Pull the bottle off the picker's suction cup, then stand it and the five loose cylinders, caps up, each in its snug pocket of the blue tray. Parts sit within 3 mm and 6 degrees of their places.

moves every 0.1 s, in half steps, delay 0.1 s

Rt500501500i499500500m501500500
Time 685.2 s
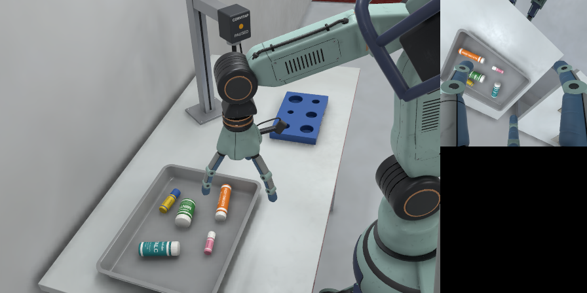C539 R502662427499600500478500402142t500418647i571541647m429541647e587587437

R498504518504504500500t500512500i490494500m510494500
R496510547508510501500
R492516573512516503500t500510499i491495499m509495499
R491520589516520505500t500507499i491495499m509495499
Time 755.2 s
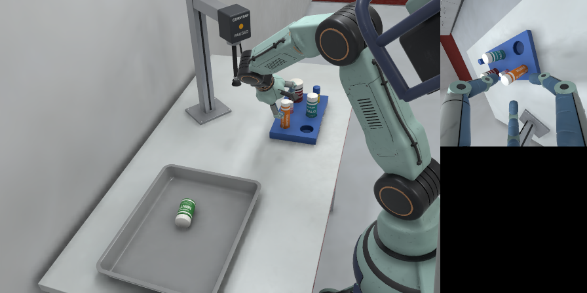C539 R534694546536579550417552479061t500462647i533519646m467519646e559599459

R423514424495480490500
R424518426497480490500
R424522426497480490500
R424524426495478490500
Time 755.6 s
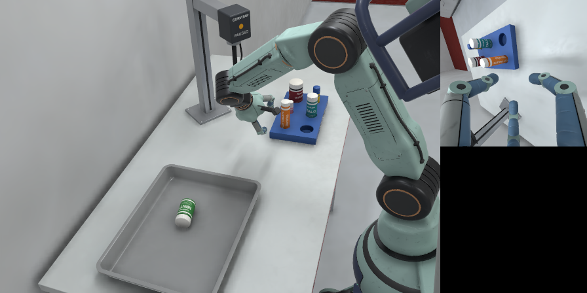C539 R515697527534576555428559464061t500462647i533519646m467519646e551601453

R426524426495478490500
R427526426495480490500
R427526424495478492500
R429526426497478490500
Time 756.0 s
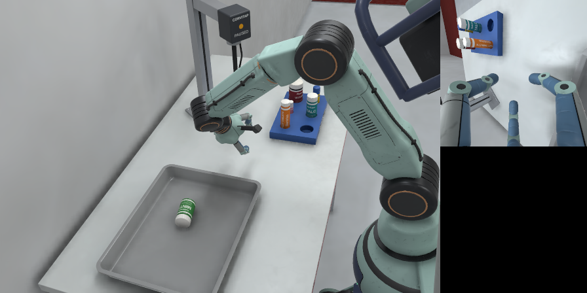C539 R500701513532575557438562453061t500462647i533519646m467519646e545604450

R429528424497476490500
R431528422497476490500
R433526419499474490500
R433524419499474490500
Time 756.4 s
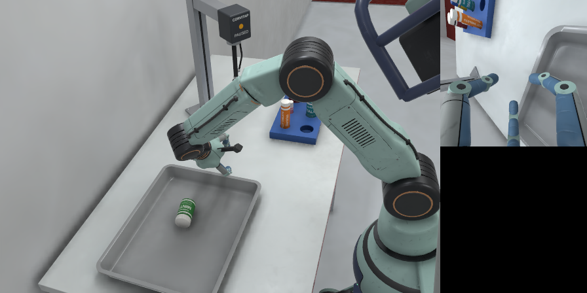C539 R483708494527574562454566441061t500462647i533519646m467519646e533611443

R433524419499474490500
R435522419501472490500
R439520421501472490500
R443518424501472490500
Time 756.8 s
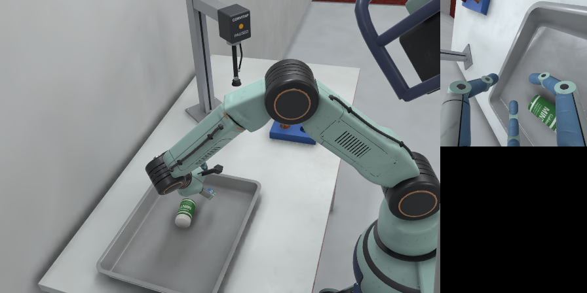C539 R470712479520572567470569434061t500462647i533519646m467519646e527617436

R455516438501476492500
R466514455501482494500
R482508475502490498500
hold
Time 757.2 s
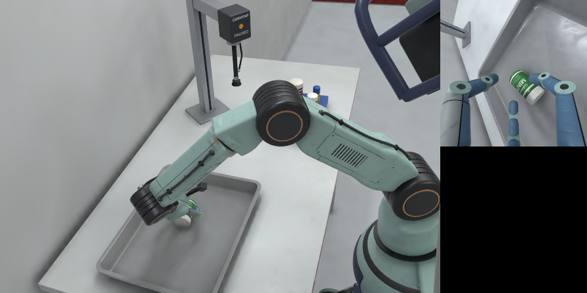C539 R459716464513570571488572432061t500462647i533519646m467519646e521624428

hold
hold
R498516502
R496534502
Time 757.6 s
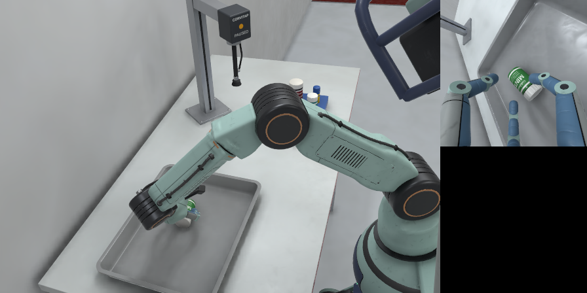C539 R458716464512569571488572432061t500462647i533519646m467519646e521624428

R498544502
R500548502t500501500i499500500m501500500
R500538500t500506499i493496499m507496499
R500528500t500504500i496498500m504498500
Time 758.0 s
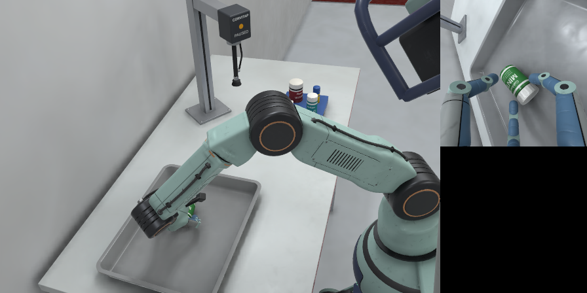C539 R458726465512569571488572432060t500463647i533519646m467519646e517630428

R500516500t500507498i492496498m508495498
R500508500t500500501i500500501m500500501
hold
Rt500502500i497498500m503499500
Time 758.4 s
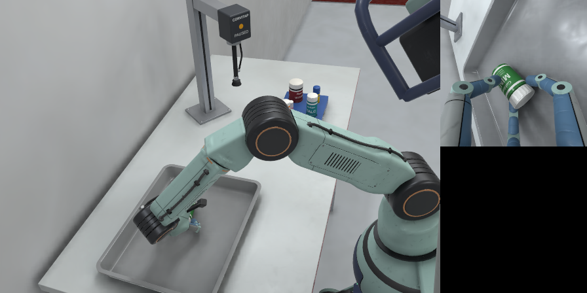C539 R458728465512569571488572432049t500467646i528516646m472516646e516631428

Rt500506498i493496498m507496498
Rt500507498i492496498m508495498
Rt500507498i493496498m507496498
R500502500t500508498i492495497m508495497
Rt500509498i491495497m509495497
Ri490494497m510494497
Rt500510497i489494496m511494496
Rt500511497i488493496m512493496
R500500500t500512496i487493495m513493495
R500496500t500513496i486492494m514492494
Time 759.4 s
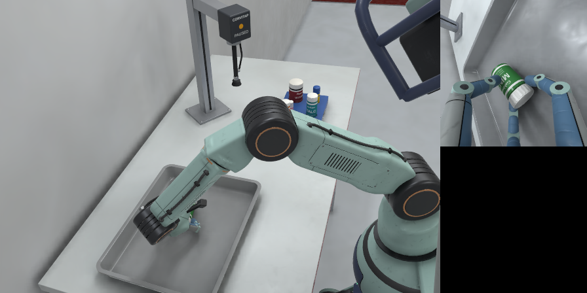C539 R458729465512569571488572432046t500467646i526515646m474515646e516631428

R500488500t500514496i485492494m515492494
R500478500i483491493m517492493
R500468500i482491493m518491493
R500456500t500509497i480491492m520491492
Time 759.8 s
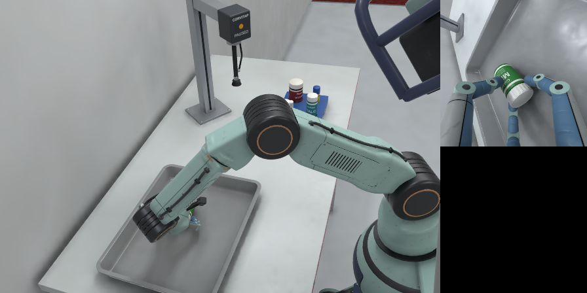C539 R458725465512569571488572432040t500474645i526513646m475513646e518628428

R500452500i478493491m521492491
R500470500t500508497i477493490m522492490
R500490500t500509496i476492489m524492489
Rt500510496i475492489m525492489
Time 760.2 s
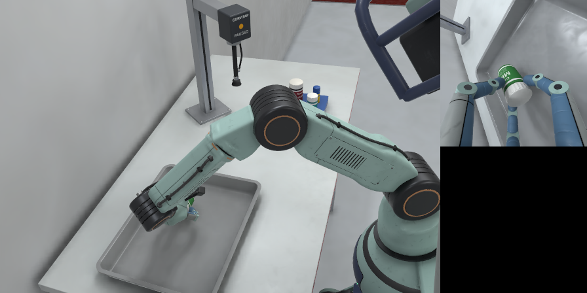C539 R458718465512570571488572432039t500475645i526512646m475512646e520625429

Rt500510496i474492488m526492488
R502498504t500511496i473491487m527491487
R516488521494506501500t500511495i471491486m528491486
R534476541488514503500m529491486
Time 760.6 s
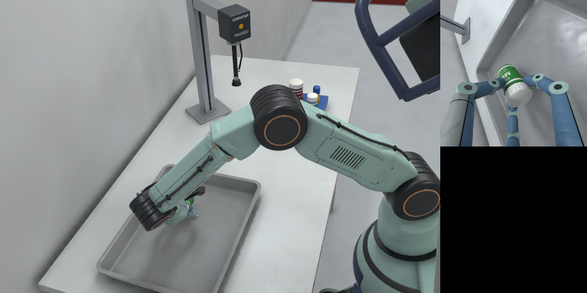C539 R458717465512569571488572432038t500476644i526513645m475513646e521625429

R551466560482520506500
R562462569479524508500t500510496i471491486m529491486
R566462571475524508500i471492486
R568464571473524508500m529492486
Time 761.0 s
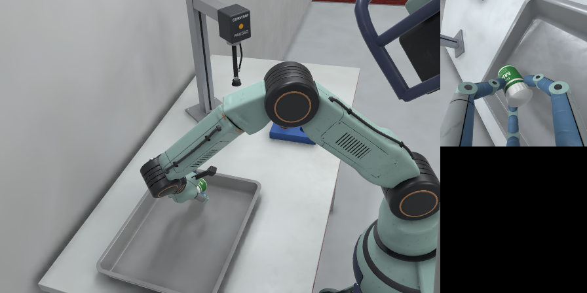C539 R470710478519580558473560425038t500476644i526513645m475513646e532612440

R570468572475524508500t500509496
R572472572475524508500t500509497
R574474572475524510500i471493486
R576476574477524512500t500508497
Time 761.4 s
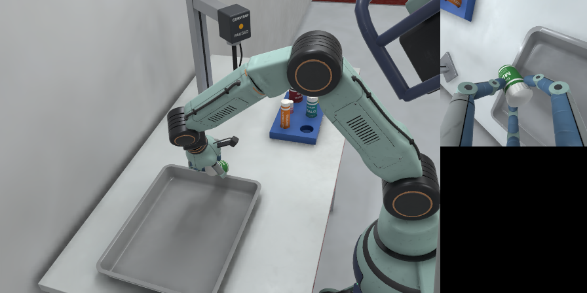C539 R486704493521591537456542421038t500476644i525513645m475513646e545603448

R578480572479522512500m529493486
R580484569481520510500
R584488567483520509500t500507497i471493486
R584492565485520511500
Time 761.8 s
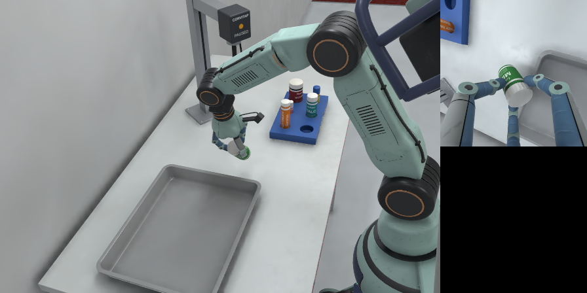C539 R501701506518596521442527423038t500476644i525513646m475514646e554599452

R588494565487520511500i470494486
R590498563487520511500t500506498
R587500561487520513500m530494486
R589504561487522513500
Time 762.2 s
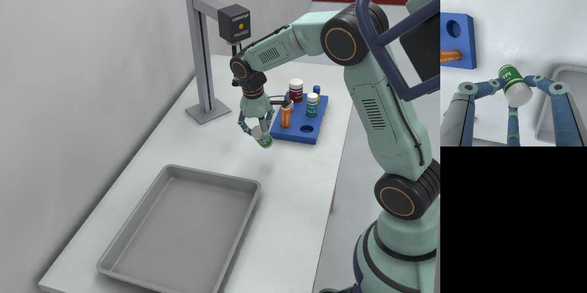C539 R520700520511599507429513431038t500476644i525514646m475514646e562597457

R591508561485522515500
R589510559485522517500t500505498i470494486
R587514561488524519500
R583516561488526521500
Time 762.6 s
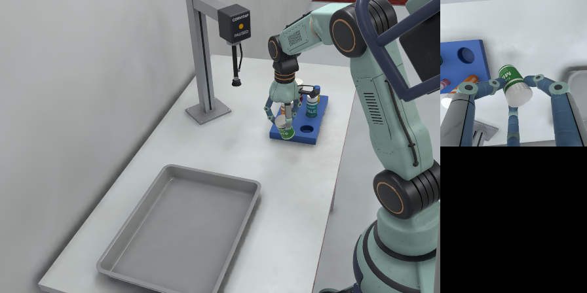C539 R539702532498600495418496443038t500476644i525514646m475514646e568597465

R575520562490524523500
R564520563490522525500t500504499i470495486
R552522564490522525500m531495486
R541522561494520525500m531495485
